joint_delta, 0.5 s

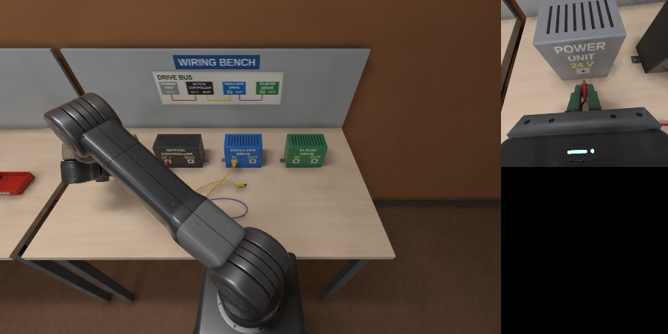R joints -56 73 48 124 -45 -88, 554 562 54, 71 0 -71, 0 -100 0, 11. Torso joints 537. Base. Head 0 48. Camera -90 3 777, 67 0 -74, 0 -100 0

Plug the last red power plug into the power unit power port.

R509503490500506488489
